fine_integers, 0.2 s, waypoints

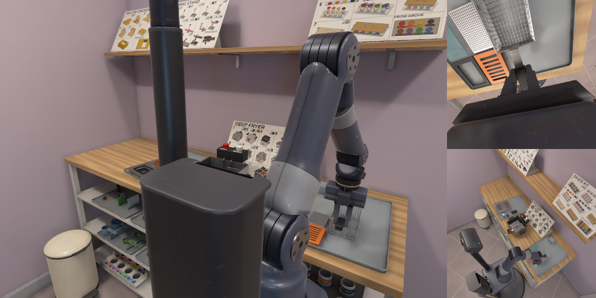R 427 -67 91, 0 0 -100, 4 -100 0, 21. Base. Camera -371 -178 563, 78 55 -31, 58 -82 0
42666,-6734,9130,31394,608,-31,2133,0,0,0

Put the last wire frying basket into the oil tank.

42657,-6763,11272,31395,616,-19,29,8,-6,0
